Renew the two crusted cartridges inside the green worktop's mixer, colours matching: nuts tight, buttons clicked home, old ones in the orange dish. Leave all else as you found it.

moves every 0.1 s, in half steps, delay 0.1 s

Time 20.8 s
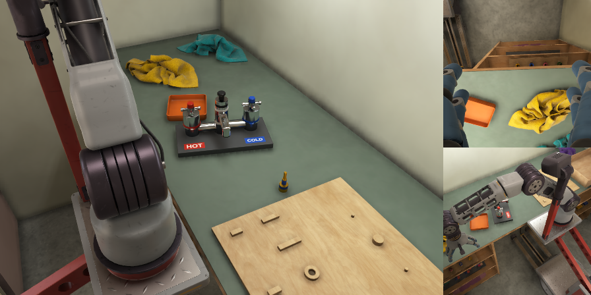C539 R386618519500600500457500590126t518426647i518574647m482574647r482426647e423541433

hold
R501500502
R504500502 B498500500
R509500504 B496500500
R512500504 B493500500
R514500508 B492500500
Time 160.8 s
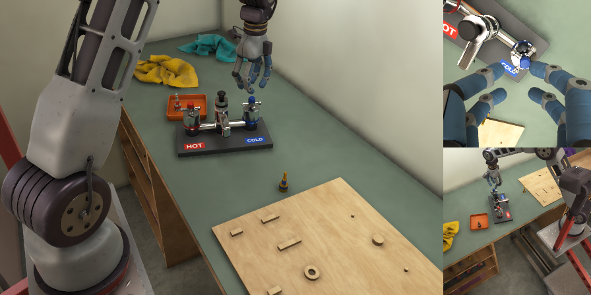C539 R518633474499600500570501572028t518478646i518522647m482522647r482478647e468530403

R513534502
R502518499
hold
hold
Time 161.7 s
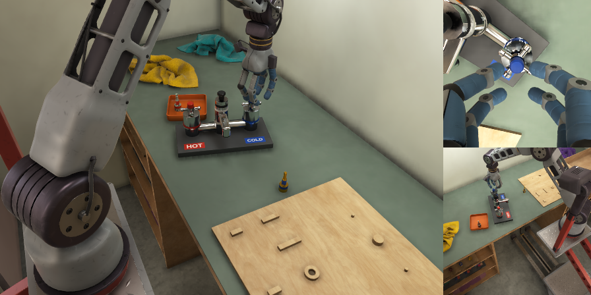C539 R522643474500600500570500572027t518478646i518522647m482521647r482479647e472535407

Rt500504500i500494500m500494500r500506500
R500504500i500497499m500498499r500503499
Rt500511496i500485494m500485494r500515494
Rt500524489i500467482m500468483r500532482
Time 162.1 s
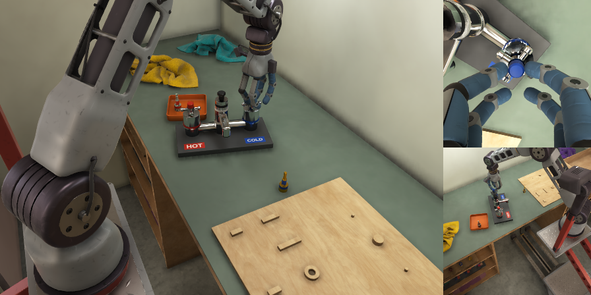C539 R522644474500600500570500572018t518482647i518516647m482516647r482485647e472536408

Rt500536477i500452463m500455465r500545464
Rt500540471i500448453m500457460r500543460
Rt500540471i500448453m500457461
Rt500539472r500542462
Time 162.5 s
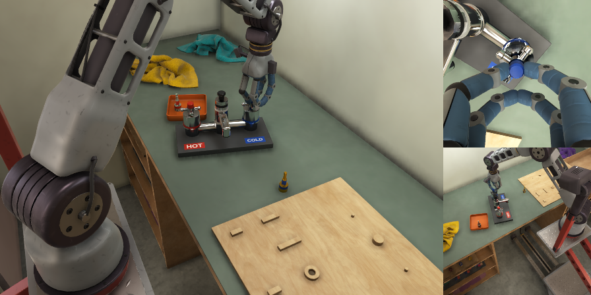C539 R522645474500600500570500572010t518487645i518513645m482505642r482496641e473536408

hold
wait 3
R500492500
hold
hold
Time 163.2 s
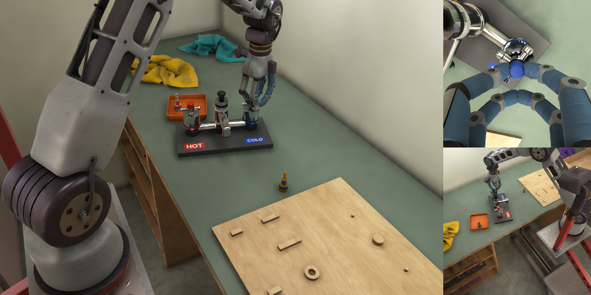C539 R522644474500600500570500572010t518487645i518513645m482505642r482496641e472535408

hold
hold
R500496500
R500488500
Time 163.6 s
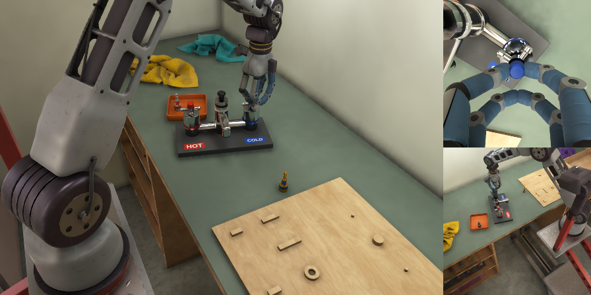C539 R522644474500600500570500572010t518487645i518513645m482505642r482496641e472535408

R500484500
R500484500
R500484500
R500486500
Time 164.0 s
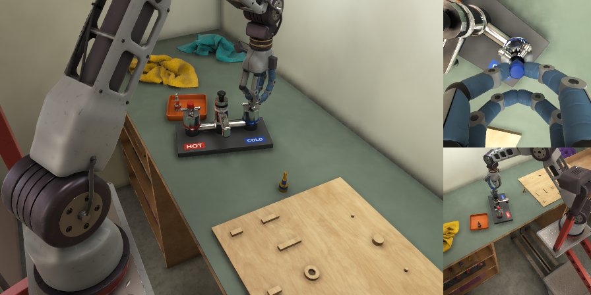C539 R522641474500600500570500572010t518487645i518513645m482505642r482496641e472535407

R500492500
hold
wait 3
R500502500
R500504500
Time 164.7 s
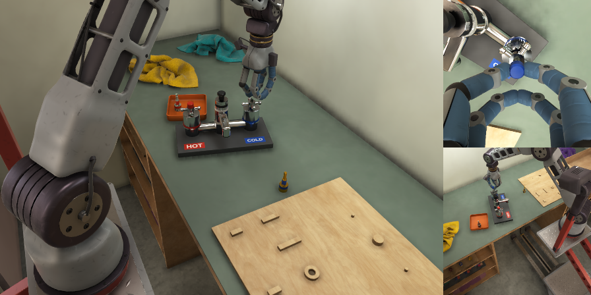C539 R522639474500600500570500572010t518487645i518513645m482505642r482496641e471534406

hold
hold
hold
R503486493t500534478i500452462m500462469r500538469
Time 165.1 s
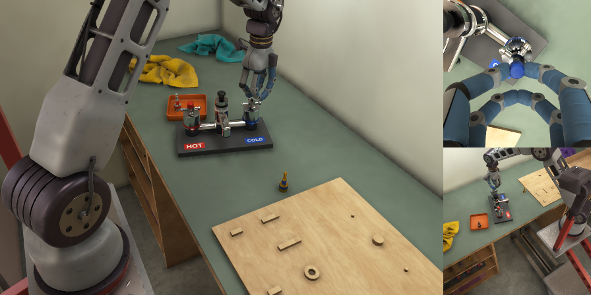C539 R522640474500600500570500572010t518487645i518513645m482505642r482496641e471534406

R510476482t500529483i500457470m500468477r500532477
R525496456t500524488i500464478m500474484r500526484
R536530433t500520491i500469484m500479489r500521489
R543548417t500518492i500472486m500482491r500518491
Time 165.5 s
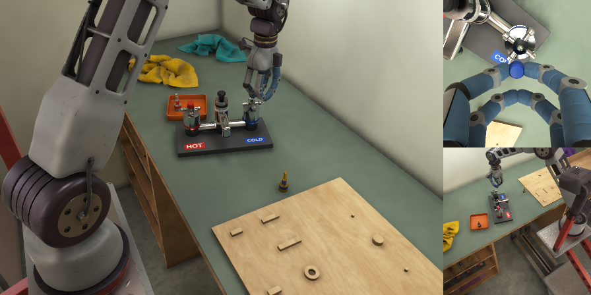C539 R525639468500600500570500572011t518486645i518513645m482505642r482495642e472532403

R544554416t500517493i500475488m500484492r500516492
R544562419t500516493i500476488m500485492r500515492
R541572425500502500500t500515493i500477489m500486493r500513493
R532584442t500515494i500478490m500487494r500513494
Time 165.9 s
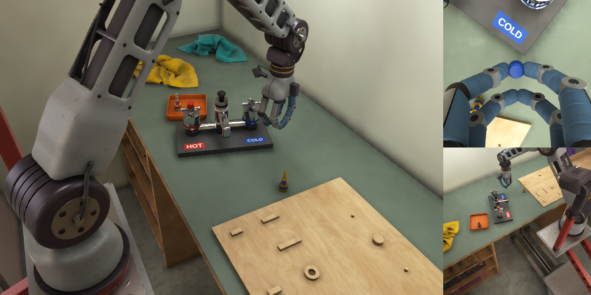C539 R534651450500600500570500572012t518485646i518513646m482506643r482495643e478532398

R521592459t500514494i500479491m500488494r500512494
R511582476i500480491
R505564490r500511494
R502540499m500489494
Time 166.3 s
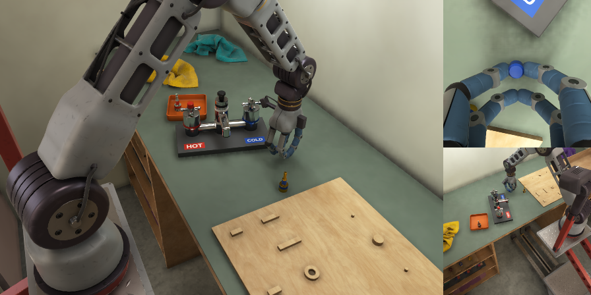C539 R539668443499600500570500571012t518485646i518513646m482506643r482495643e487539399

R500524500
Rm500489495r500511495
hold
hold
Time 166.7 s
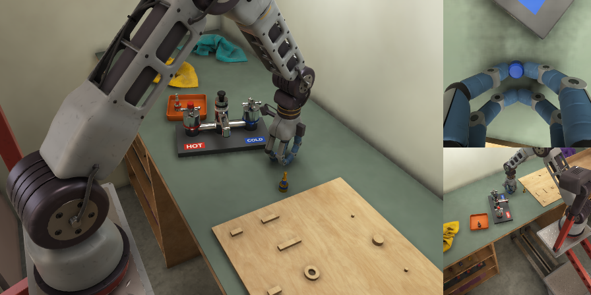C539 R539673443500600500570500571012t518485646i518513646m482506643r482495643e489542401

Rt500507497i500490496m500494497r500506497
R499498498t500499500i500499500m500499500r500501500
Ri500501500m500501500r500499500
hold
Rt500500499i500501500m500501500r500499500
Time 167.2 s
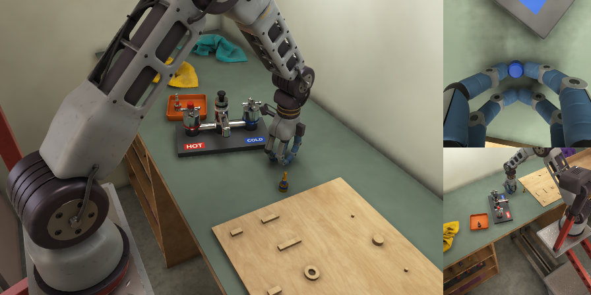C539 R539673443500600500570500571016t518483646i518515646m482508644r482493644e489542400

Rt500499500
Rt500495500i500504500m500505500r500495500
Rt500493500i500506499m500510501r500489501
Rt500495500i500505500m500511502r500488502
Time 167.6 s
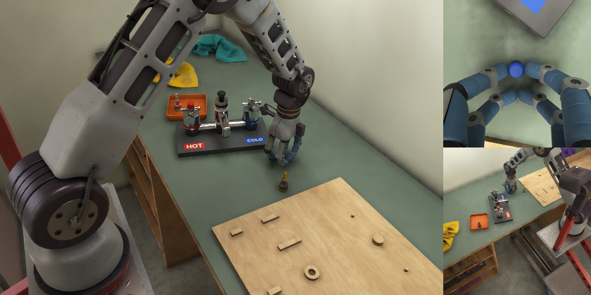C539 R539673443500600500570500571019t518482646i518517646m482509644r482492644e489542400

R501492502t500499500i500502500
R501478502t500500501i500502501m500506502r500493502
R498456504m500504501
R495432510i500502500
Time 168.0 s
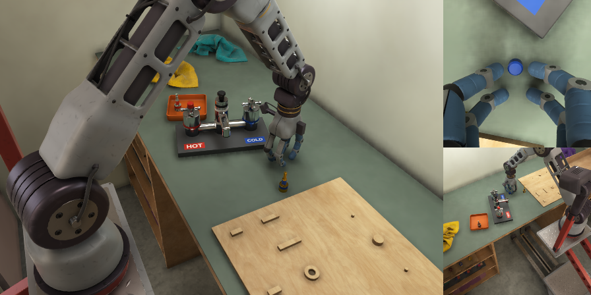C539 R539669443500600500570500571028t518477647i518522647m482520646r482479646e487539399

R488420522m500502500
R477422543
R467430561
R462438571
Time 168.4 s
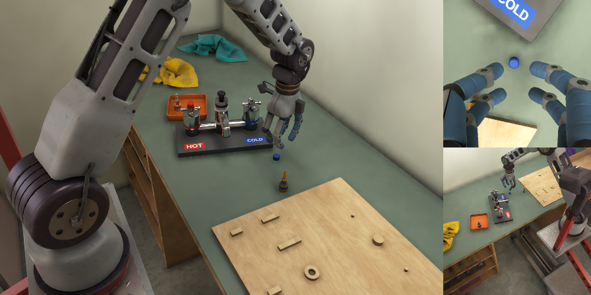C539 R536655447500600500570500571030t518477647i518523646m482523647r482478647e481534397

R460444576
R459448577
R459454575
R464470567
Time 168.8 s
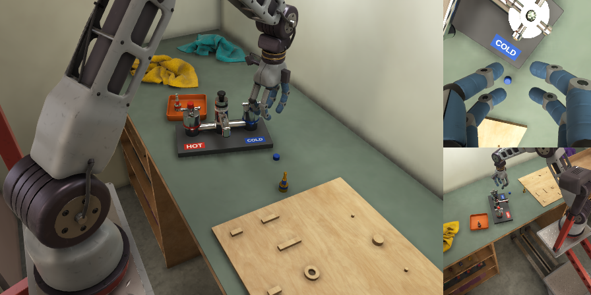C539 R526642465500600500570500571030t518477647i518523646m482523647r482478647e473532403

R473494552
R485514528
R495522508
hold
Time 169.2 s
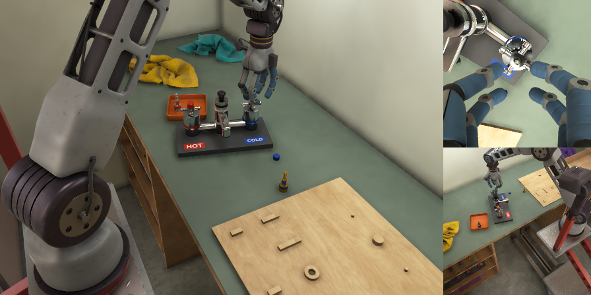C539 R521640474500600500570500571030t518477647i518523646m482523647r482478647e472534407

hold
R500500500
hold
R500506500
R500514500
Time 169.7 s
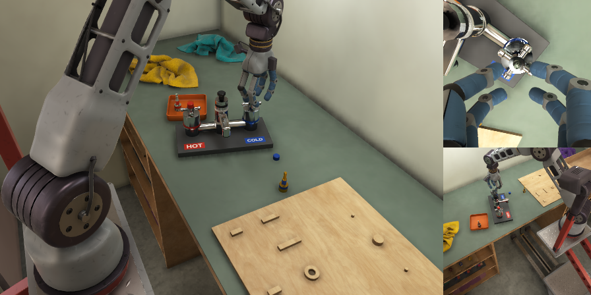C539 R521642474500600500570500571030t518477647i518523646m482523647r482478647e472535407

R502522499
R501526497
R499524498t500505499i500497500m500497500r500503500
R500516500t500506499i500495500m500495500r500505500
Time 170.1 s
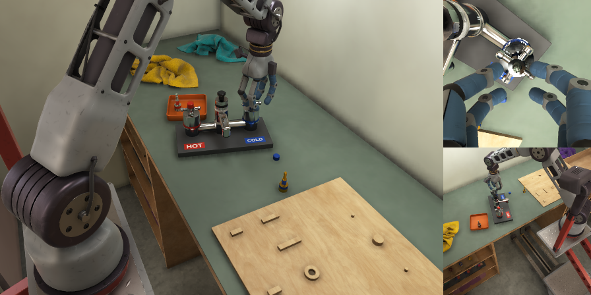C539 R522646474500600500570500571030t518477647i518523646m482523647r482478647e473536408

R501508502t500506500r500505500
Rt500504500i500495500m500495500r500505500
Rt500505498i500492497m500492497r500509497
Rt500522489i500468484m500469484r500531483
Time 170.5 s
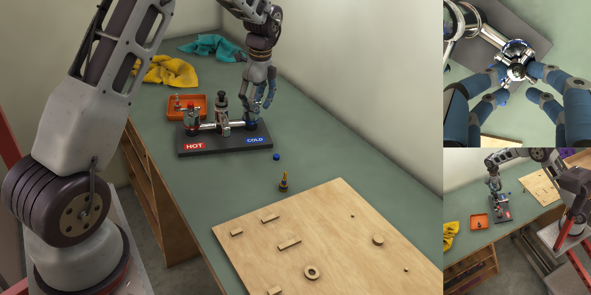C539 R522648474500600500570500571020t518482647i518519647m482518647r482483647e473537409

Rt500536477i500452465m500454466r500546465
Rt501540471i500448456m500458462r500542462
Rt501541471i500448456m500459464r500541464
Rt500540472m500459465r500540465
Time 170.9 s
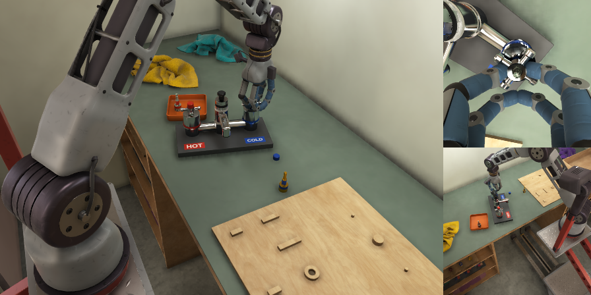C539 R521649474500600500570500571014t518485645i518515645m482505641r482496641e473537409

hold
hold
hold
R500494500
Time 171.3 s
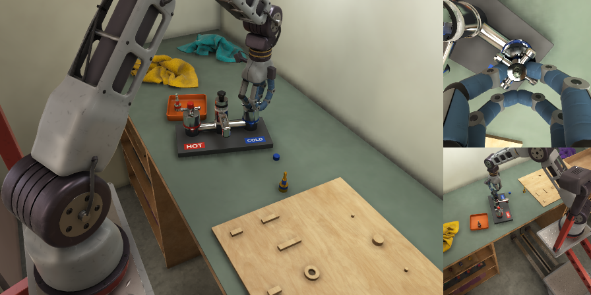C539 R521649474500600500570500571014t518486645i518516645m482505641r482496641e473537409

R500490500
R500488500
R500484500
R500478500
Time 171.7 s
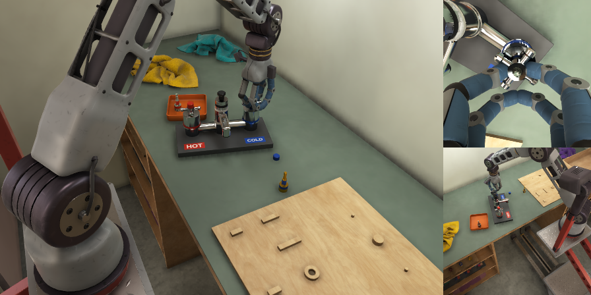C539 R521648474500600500570500571014t518486645i518516645m482505641r482496641e473537409

R500474500
R500468500
R500464500
R500466500
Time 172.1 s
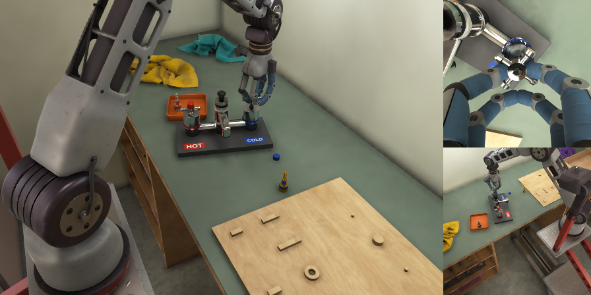C539 R521643474500600500570500571014t518486645i518516645m482505641r482496641e472535408

hold
hold
R500508500
hold
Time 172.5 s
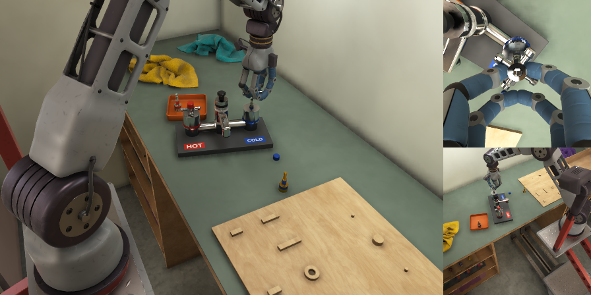C539 R521640474500600500570500571014t518486645i518516645m482505641r482496641e471534406

hold
R507482503
R519472507
R544488518
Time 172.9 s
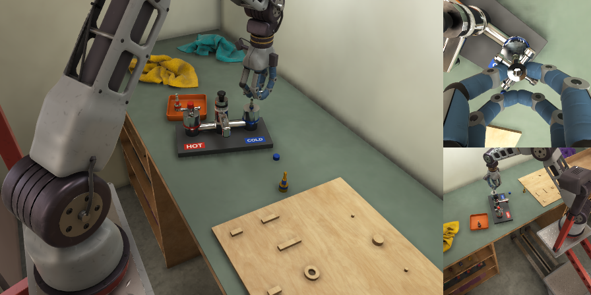C539 R522638474500600500570500571014t518486645i518516645m482505641r482496641e472534406

R570518529
R586540536
R586550536
R577568532
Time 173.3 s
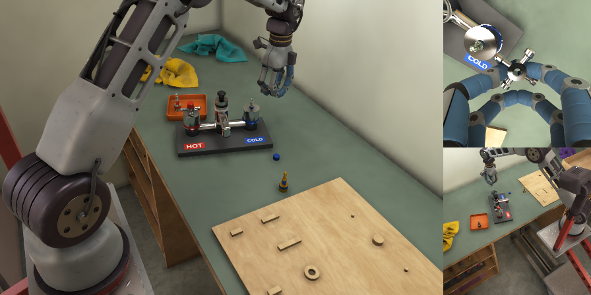C539 R537642480499600500570500571014t518486645i518516645m482505641r482496641e480543411

R562582525
R541594517
R522598510
R509584504
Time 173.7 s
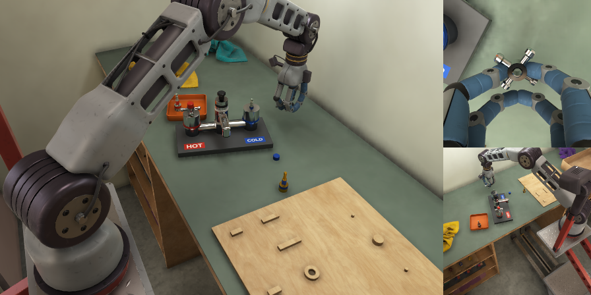C539 R549663485499600500570501571014t518486645i518516645m482505641r482496641e492564420

R503564501
R500538500
R497524499
hold
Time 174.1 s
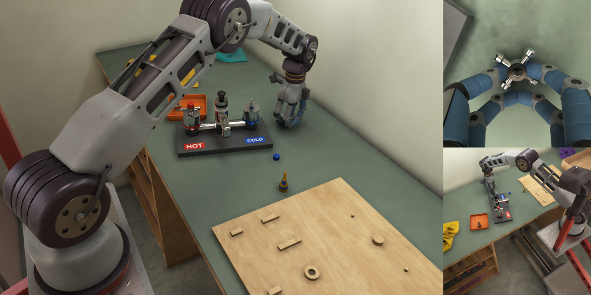C539 R549672485500600500570500571014t518486645i518516645m482505641r482496641e493568422

R500502500
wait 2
Rt500532481i500457471m500467476r500533476
R500498500t500512495i500483493m500487493r500513493
Rt500499500i500499500m500499500r500501500
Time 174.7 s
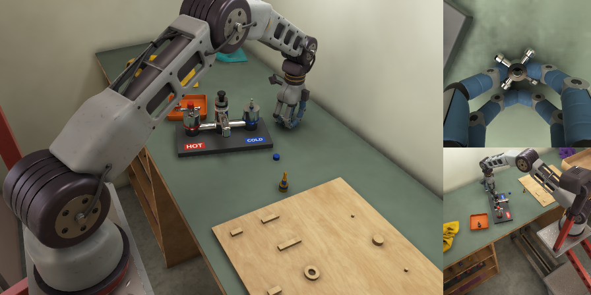C539 R549673485500600500570500571015t518485645i518516645m482505642r482496641e493568422

Ri500499500m500500499r500500499
Ri500500499m500500499
Rt500501499m500500499r500500499
Rt500499500i500502500m500501500r500499500
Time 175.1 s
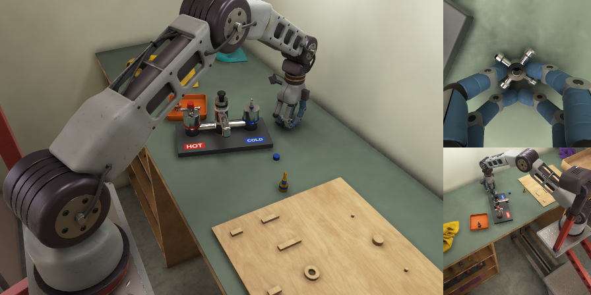C539 R549673485500600500570500571019t518483646i518518646m482507642r482494641e493568422

Rt500495500i500504500m500508502r500492502
Rt500493501i500506501m500511504r500488504
R500494500t500496500i500504500
R500478500t500495501i500506501m500510503r500489503
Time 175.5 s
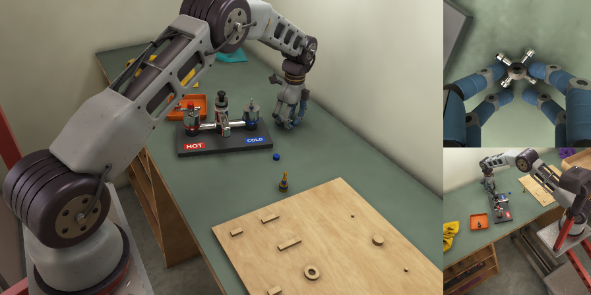C539 R549672485500600500570500571030t518477646i518523646m482517645r482484645e493568422

R500454500t500493500i500507500m500511501r500488501
R500428500t500491501i500509501m500513501r500487501
R494410499t500494500i500506500
R481400495t500498500
